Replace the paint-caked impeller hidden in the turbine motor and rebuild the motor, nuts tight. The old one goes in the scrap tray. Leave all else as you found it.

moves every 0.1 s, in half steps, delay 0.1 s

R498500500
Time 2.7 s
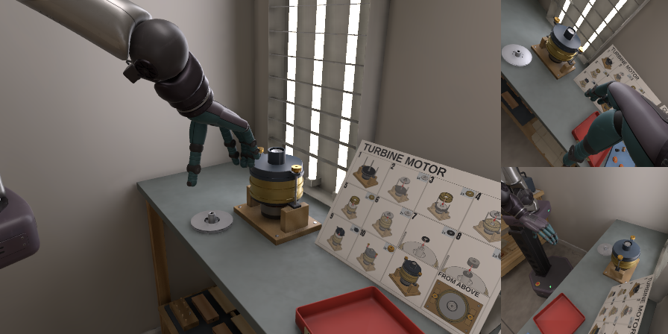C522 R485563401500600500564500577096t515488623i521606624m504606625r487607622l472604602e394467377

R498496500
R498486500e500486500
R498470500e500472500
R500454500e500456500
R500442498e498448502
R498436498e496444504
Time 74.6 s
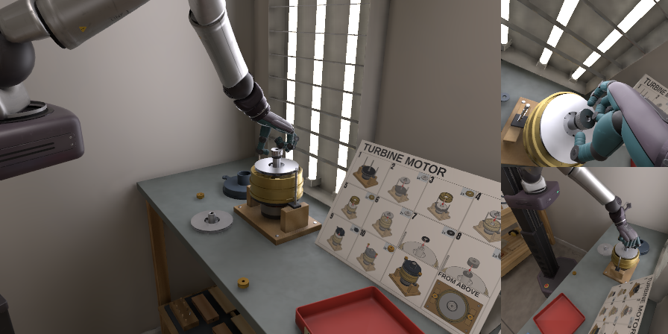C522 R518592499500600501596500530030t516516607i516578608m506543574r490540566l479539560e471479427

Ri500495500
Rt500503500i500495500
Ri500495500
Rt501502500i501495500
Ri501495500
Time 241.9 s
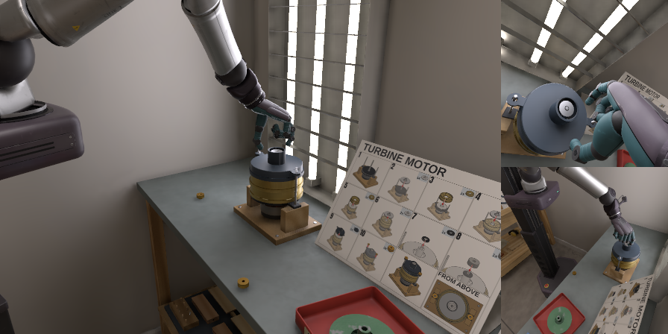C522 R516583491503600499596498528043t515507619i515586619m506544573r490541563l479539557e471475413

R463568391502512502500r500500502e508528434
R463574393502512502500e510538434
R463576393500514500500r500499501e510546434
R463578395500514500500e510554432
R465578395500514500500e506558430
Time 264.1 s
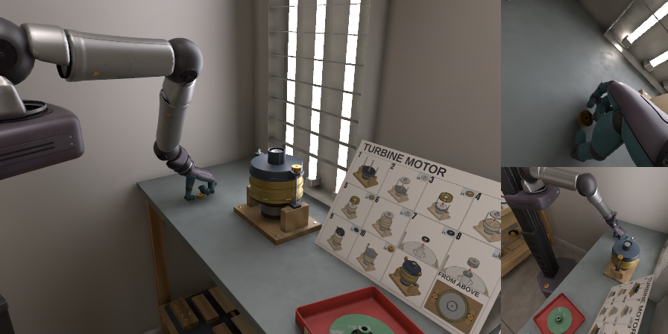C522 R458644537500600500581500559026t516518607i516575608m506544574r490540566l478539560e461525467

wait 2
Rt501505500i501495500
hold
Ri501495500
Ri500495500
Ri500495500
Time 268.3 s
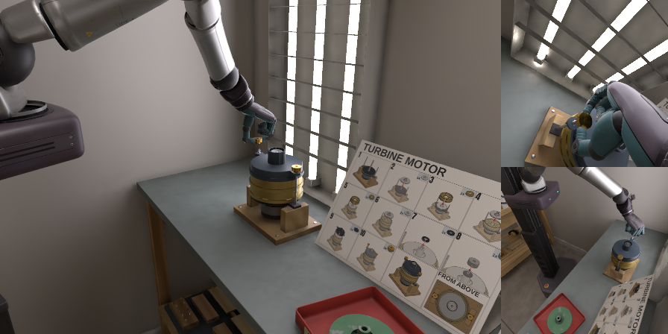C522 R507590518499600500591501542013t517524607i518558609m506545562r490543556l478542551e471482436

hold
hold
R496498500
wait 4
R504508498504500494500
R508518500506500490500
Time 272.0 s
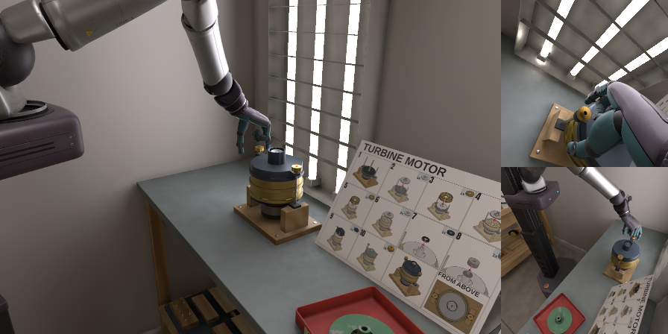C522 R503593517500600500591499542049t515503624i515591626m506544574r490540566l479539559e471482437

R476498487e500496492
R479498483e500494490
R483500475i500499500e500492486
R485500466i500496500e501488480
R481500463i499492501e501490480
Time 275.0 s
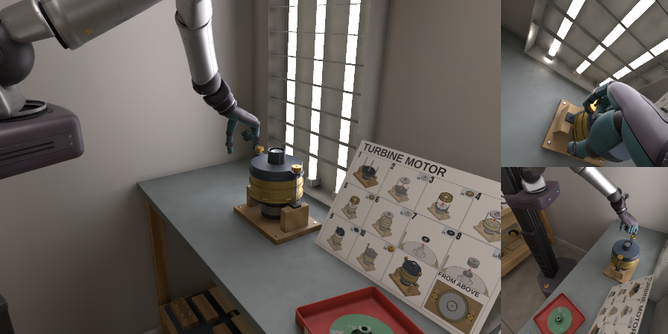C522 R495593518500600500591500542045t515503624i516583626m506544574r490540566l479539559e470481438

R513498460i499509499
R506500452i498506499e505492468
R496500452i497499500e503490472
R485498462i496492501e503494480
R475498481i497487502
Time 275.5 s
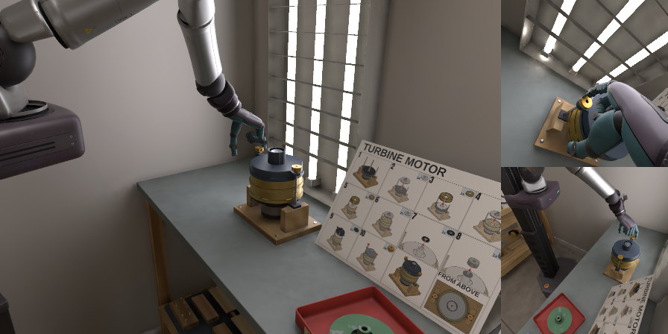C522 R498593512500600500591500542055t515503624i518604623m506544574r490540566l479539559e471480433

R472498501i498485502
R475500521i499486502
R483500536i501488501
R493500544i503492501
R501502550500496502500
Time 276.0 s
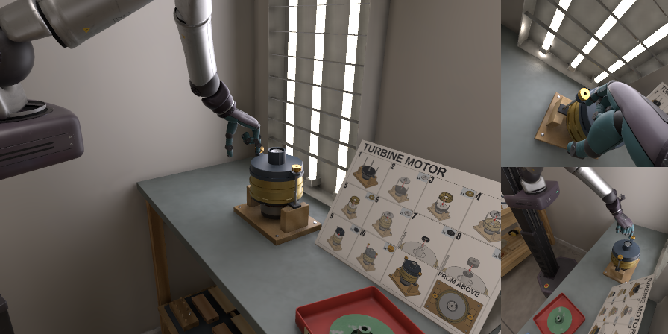C522 R496592510500600500592500540047t515503624i512586625m506544574r490540566l479539559e470479434

R515502536i502506501
R524500513i502510500
R524498491i501510500
R521498473i500510499
R515498460i499511499
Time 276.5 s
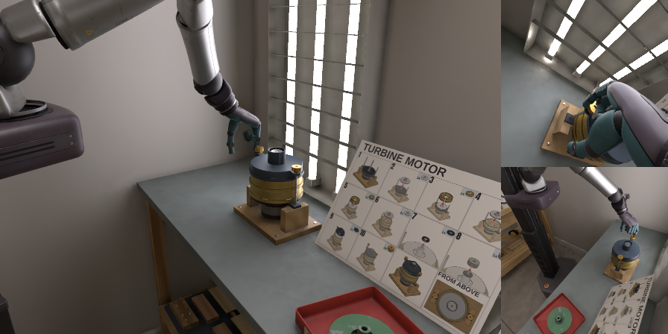C522 R496593518499600500591501542045t515503624i517583626m506544574r490540566l479539559e470481438

R508498450i498509499e505492466
R498498450i495504499
R485498458i494495501
R475498479i495488502
R472500501i498486502
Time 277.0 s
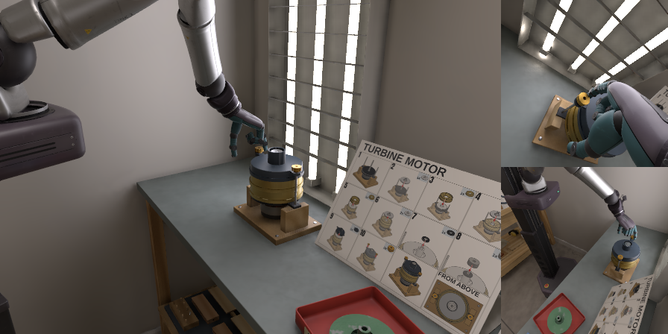C522 R498593511500600500591500542055t515503624i517604623m506544574r490540566l479539559e471480432

R477500523i500488501
R485500536i502490501
R495500544
R503502548i502501501
R515502532i502508501
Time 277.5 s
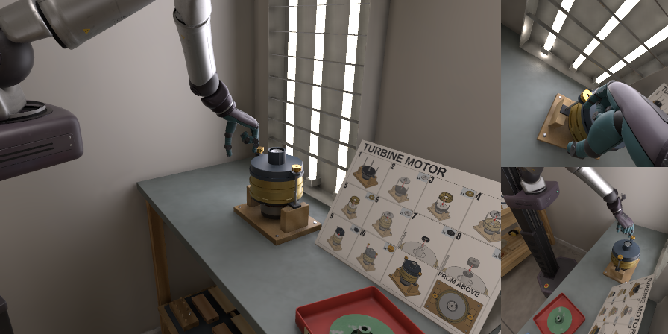C522 R494593513500600500591500541043t515503624i513580625m506544574r490540566l479539559e470480435

R524500513i502511500
R524498489i501511499
R521498475i500511499
R517498475i499510499
Ri498507499
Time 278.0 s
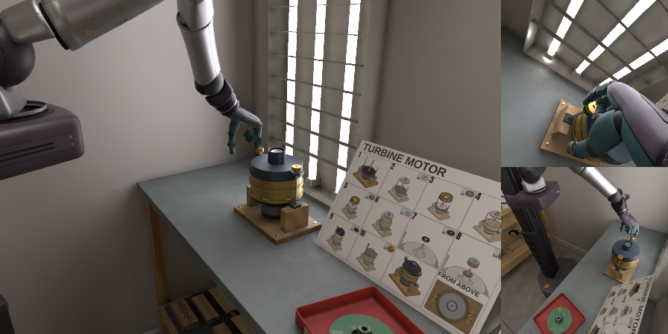C522 R497593517499600500591501542048t515503624i518589626m506544574r490540566l479539559e470481437

Ri498501499
R502498490i497497500
Ri497495500
Ri497494501
Ri496492501
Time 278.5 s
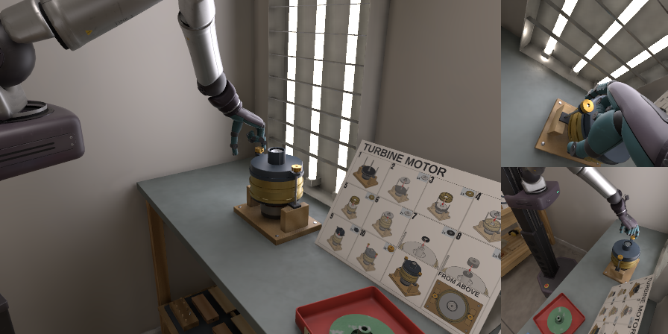C522 R499593515499600500591501542052t515503624i517598624m506544574r490540566l479539559e470481436

R498498492i496491501
R497500480i497489501e506504486
R493500468i498488501e507500478
R485500462i499487501e505496478
R475500469i500485501
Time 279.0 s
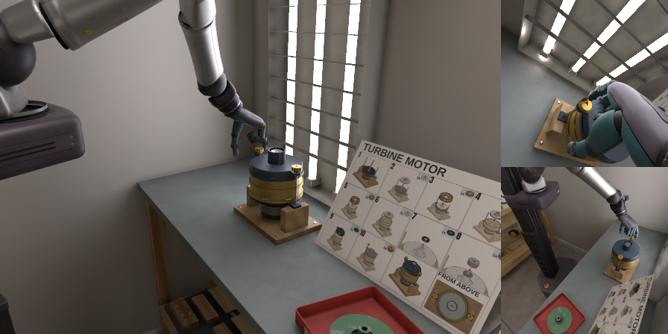C522 R499593513500600500591500542052t515503624i513597624m506544574r490540566l479539559e471481434

R470500487i502487501
R472500505i503492501
R481500521i502502500
R489500532i501507500
R499498536i500508500
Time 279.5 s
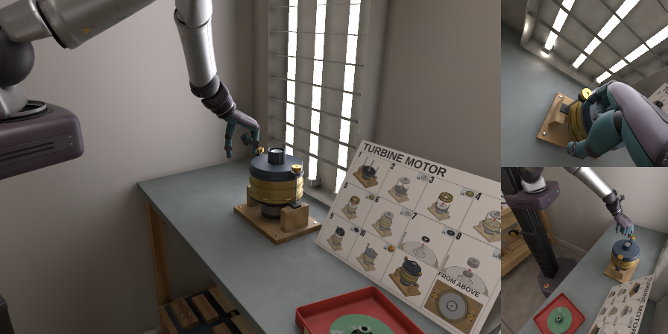C522 R495593511500600500591500542045t515503624i514582626m506544574r490540566l479539559e471480433

R509498538i501511500
R521498529i501513499
R528500513i501514499
R526498491i500511499
R521498473
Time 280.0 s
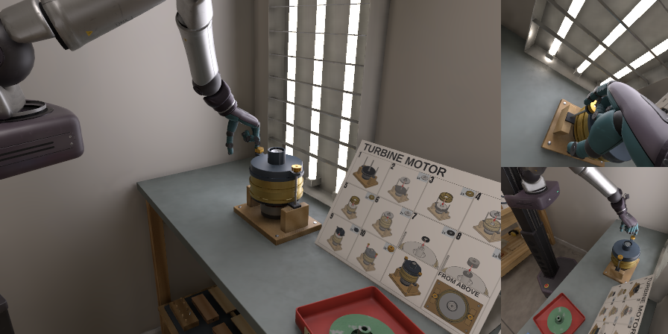C522 R496593518499600500591501542049t515503624i516591625m506544574r490540566l479539559e470482438

R509498462i499499500
R497498456i499494500
R487500458i499491501e503490472
R477500465i499488501e503494478
R470498485i500486502
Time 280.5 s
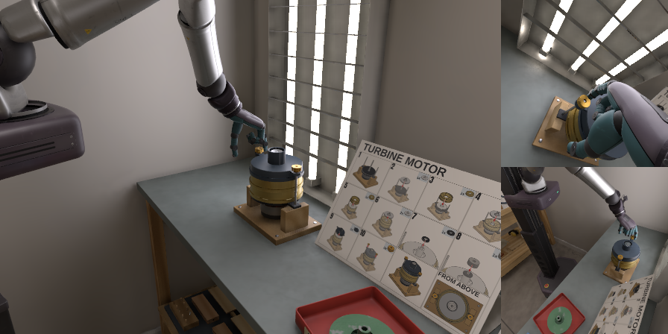C522 R499593512500600500591500542053t515503624i515600624m506544574r490540566l479539559e471480433

R470498505i501487501
R477498525i501493501
R487500538
R499500542i501501500
R509500540i501506500
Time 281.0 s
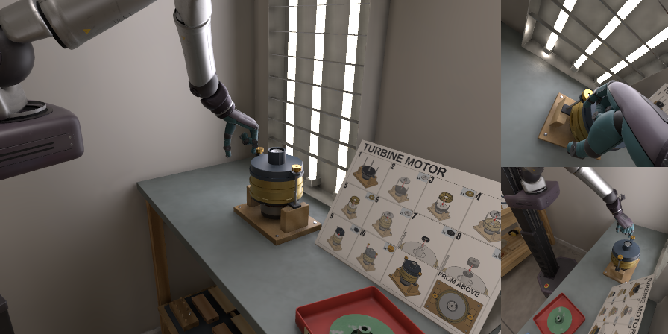C522 R494593512500600500591500541044t515503624i514581626m506544574r490540566l479539559e470480434

R519500529i501509500
R526500511i500510500
R524498489i500508499
R523496477i499507499
R525498481i499505499
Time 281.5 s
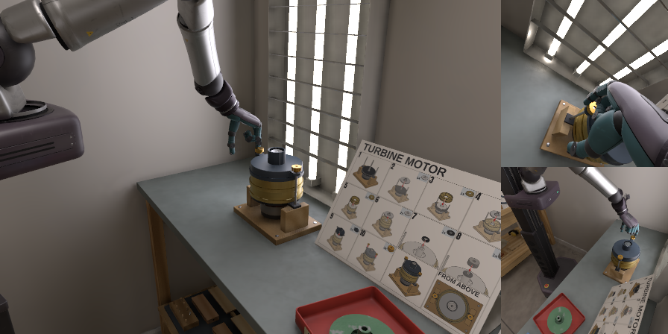C522 R497593518499600500591501542048t515503624i516589626m506544574r490540566l479539559e470482438

R528498493
Ri497499500
R510498502i499497500
hold
Ri500497501
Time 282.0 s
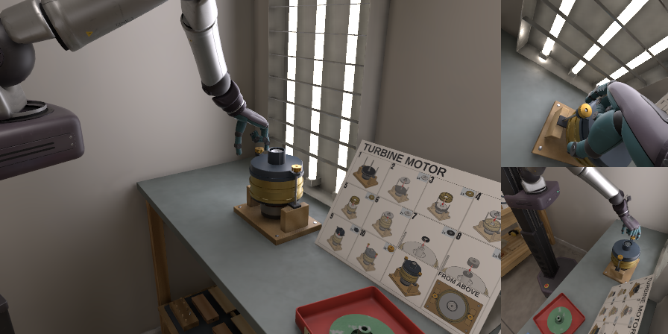C522 R502593516499600500591501542050t515503624i515593625m506544574r490540566l479539559e471482436

hold
hold
R498478500e498490492
R500456496e494476486
R508432484500506500500e489458474
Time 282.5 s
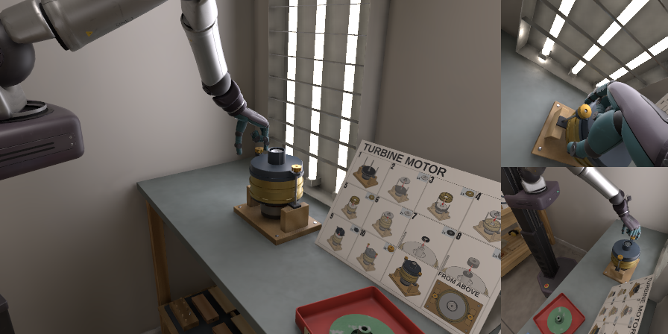C522 R502593517500600500591501542049t515503624i515590626m506544574r490540566l479539559e471482436

R519424467500510500500e485450464
R536432439500514500500e488452450
R551450414500516500500e492460438
R563474396500518500500e496472432
R567492388500518500500e500484434
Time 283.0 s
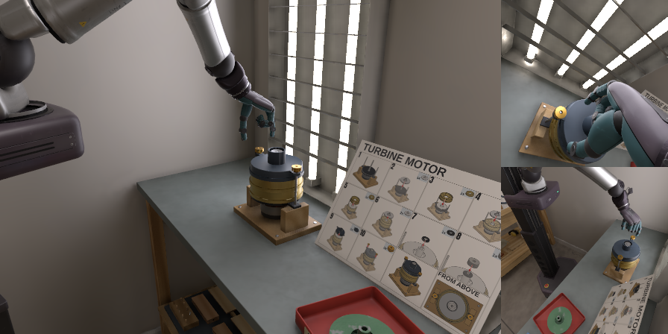C522 R507579508500600500594500535049t515503624i515590626m506544574r490540566l479539559e468473428

R570508386500520500500e504494438
R567516388500518500500e506502442
R559524400500518500500e507510452
R549528415500514500500
R530522447500510500500
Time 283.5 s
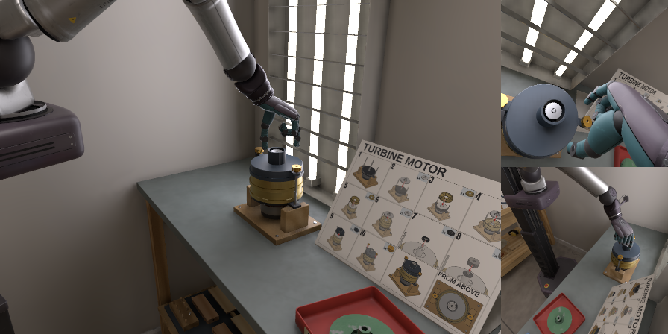C522 R521581486500600500597500522049t515503624i515590626m506544574r490540566l479539559e469471415

R515512470
hold
hold
R498498500
hold
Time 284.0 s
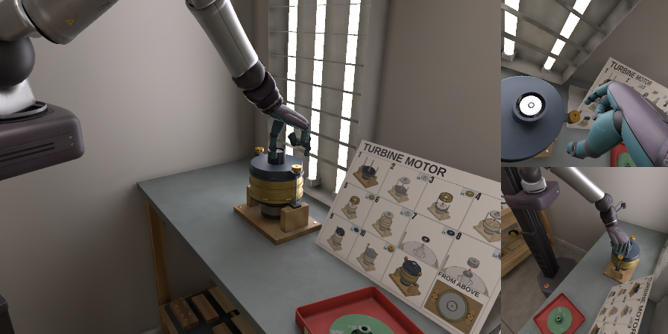C522 R526584479499600500598501518049t515503624i515590626m506544574r490540566l479539559e470473412

R498510500
R498532502
R498548502
R498552502
R494538500
R484522496
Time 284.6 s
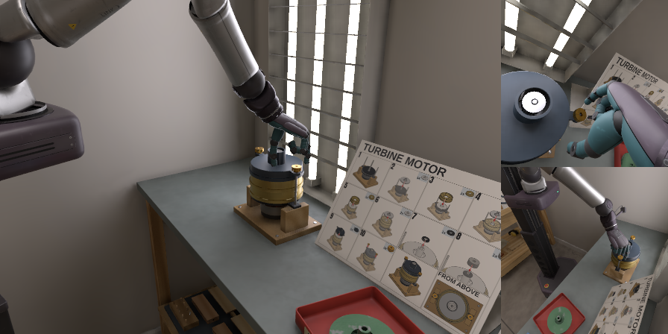C522 R526590479499600500598501518049t515503624i515590626m506544574r490540566l479539559e472477414

R476506493
R472502491
R474498485e498496486
R477500475
R475500469i500494500
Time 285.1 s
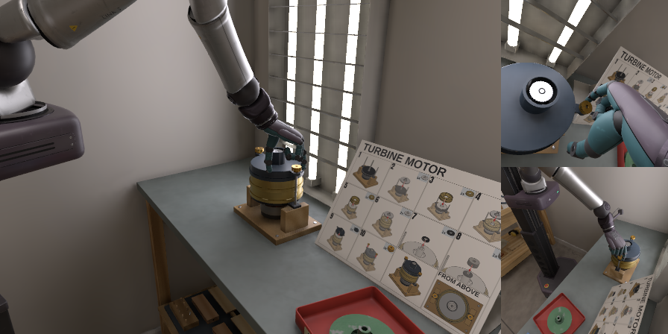C522 R522593478500600500598500518051t515503624i515595625m506544574r490540566l479539559e472478413

R471500471i500490501
R468498485i500488501
R470498503i501488501
R477500521i502491501
R489500534
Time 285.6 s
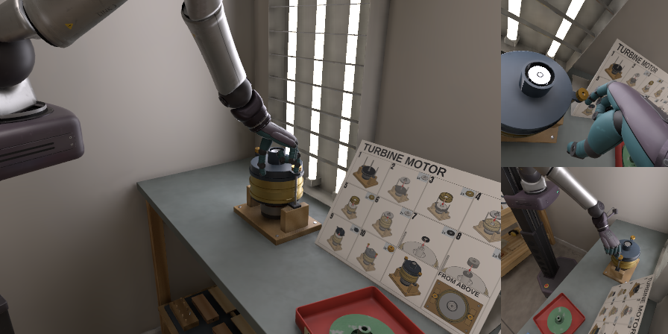C522 R518593474500600500598500518048t515503624i514588625m506544574r490540566l479539559e471476410

R501500540i502500500
R511500540i502504500
R521500531i502508500
R526500515i501511500
R524500497i500512500e504510496
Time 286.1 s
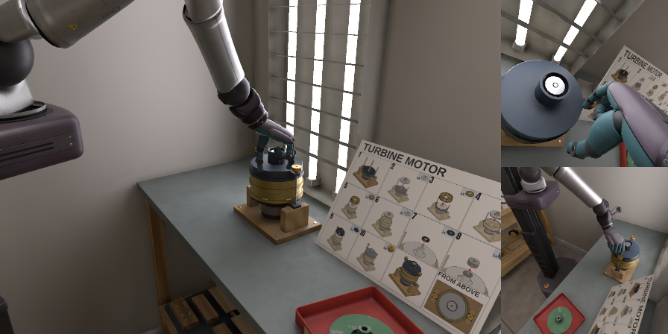C522 R517593481499600500598501518044t515503624i516580626m506544574r490540566l479539559e472477415

R519498479i499511499e503504482
R507498464i498509499
R497498454i498507499
R487498454i498501500
R477498461i497494501
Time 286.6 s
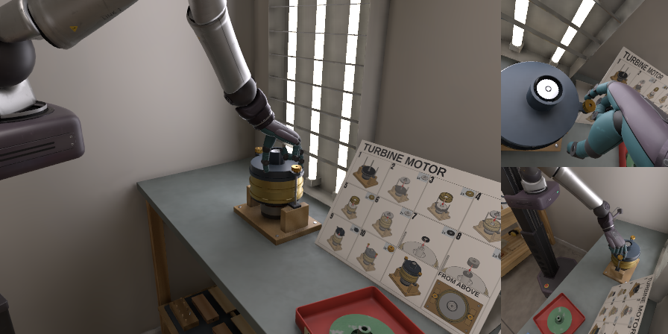C522 R521593478499600500598501519053t515503624i518600624m506544574r490540566l479539559e472478412

R471498479i497489501
R468498501i498487502
R475500521i499488501
R487500538i500491501
R501500544i502494501
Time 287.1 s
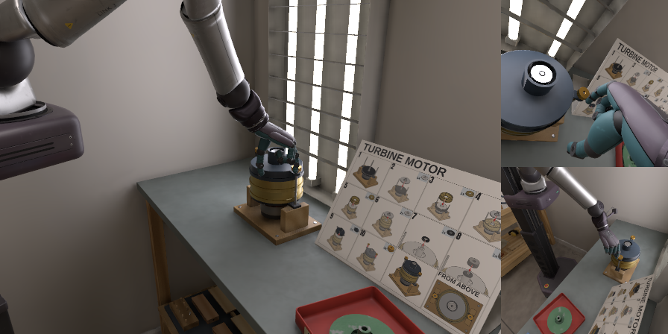C522 R517593473500600500598500518050t515503624i513593625m506544574r490540566l479539559e471476410

R513500546e509520526
R523500535i502506500
R527500517i502510500
R526498495i501512499
R519498477i500510499
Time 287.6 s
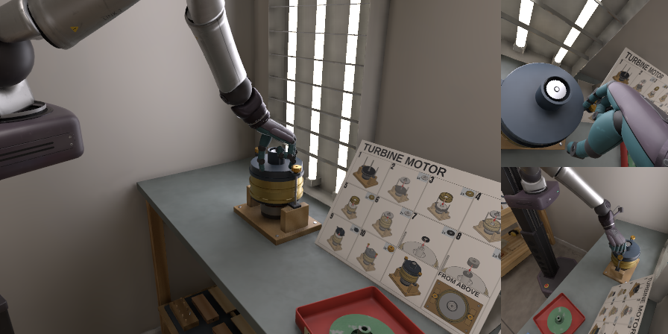C522 R519593482499600500598501518045t515503624i516583626m506544574r490540566l479539559e472478415

R507498462i499509499
R495498454
R486498452i498501500
R475498459i498494501
R469498477i497489502
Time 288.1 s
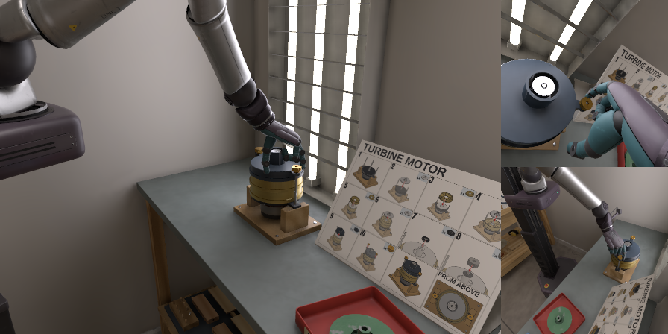C522 R521593477500600500598500519055t515503624i518602623m506544574r490540566l479539559e472477411

R468500499i497486502
R477500523i499488501
R489500538i500491501
R501500544e507514526
R511500546i502500501e509520526
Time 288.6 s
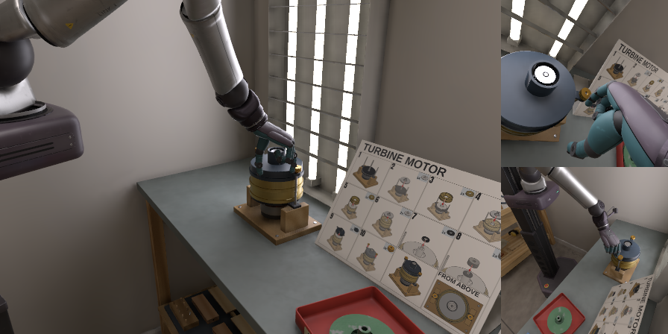C522 R516593475500600500598500517047t515503624i512587625m506544574r490540566l479539559e471476411

R521500537i502506500
R530498515i502509500
R526498495i501510499
R519498477i501508499
R517498473i499507499
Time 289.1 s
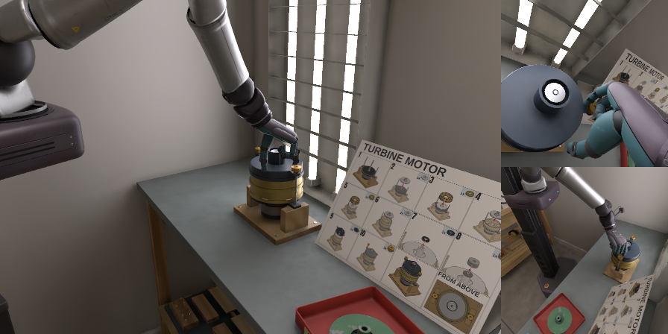C522 R520593482499600500598501518047t515503624i516586626m506544574r490540566l479539559e473479415

R523498481i498505499
R524498489i498503500
Ri498499500
R506498502i499497500
Ri499496500
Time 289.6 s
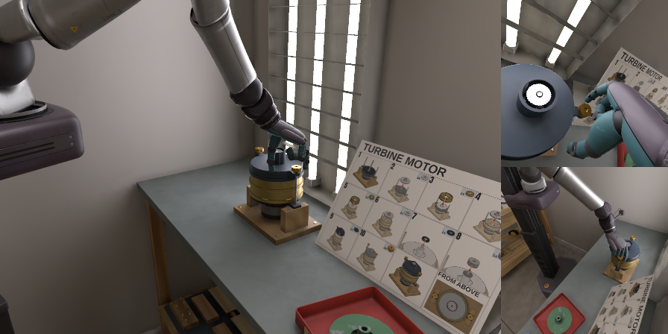C522 R525593479499600500598501518051t515503624i516594625m506544574r490540566l479539559e473479413

hold
hold
R506504496500484500500t501504496i500492490
R514510496500468500500t502510489i501488483
R520516497500458498500t501511483i501489484
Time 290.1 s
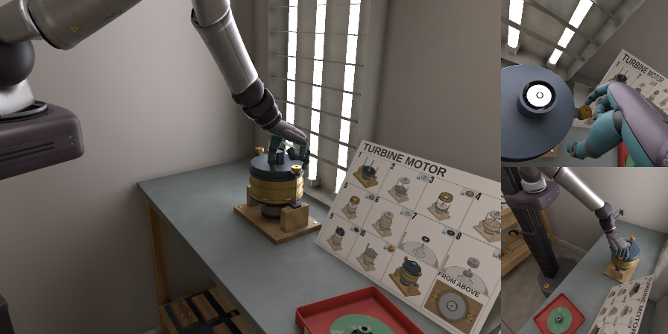C522 R525594479499600500597501522043t515506623i515584621m506544574r490540566l479539559e473479413

R522516499500454498500t500509485i500498497e506516484
R520516503500452500500t499502499i500498500e506514492
R518512503500454500500t500511500i502488495m500500498r500500498l500500499e504508504
R510508502502468500500t500502498i501497495m500500501r499500500l500500501e502504508
Rt500500495i500500498m500500501r499500500
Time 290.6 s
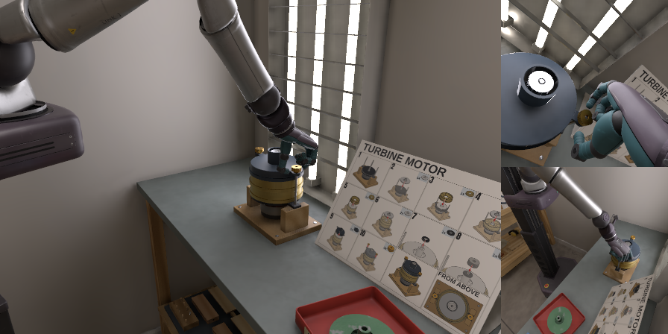C522 R530597479499600499585501553023t516520611i517571608m506544573r490540565l478539559e474481411

Rt500496497i499505501r500500501
R498498500500498500500t500498499
hold
hold
hold
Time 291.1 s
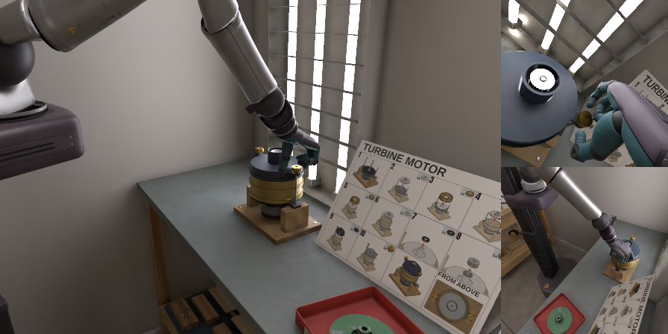C522 R530597479499600500582501557026t516518607i516575608m506544574r490540566l478539560e474481412

hold
Rt501505500i501495500
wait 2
Rt500502500i500495500
Ri500495500
Rt499496500i500495500
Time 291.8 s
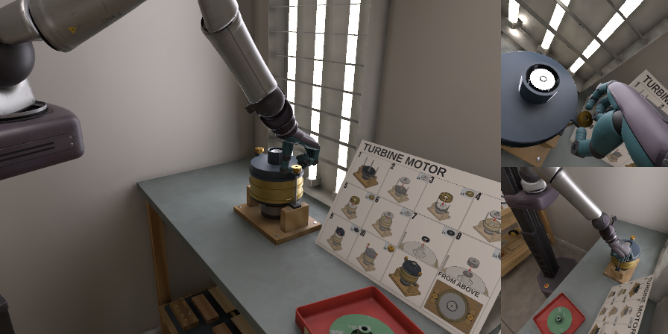C522 R530597480499600500582501557019t517523606i517570608m506544574r490540566l478539560e474481412

Ri500495500
Ri501495500
Ri501495500
Rt500502500i500498499l501500499
Rt501510498i501492496m500500498r500500498l501500498
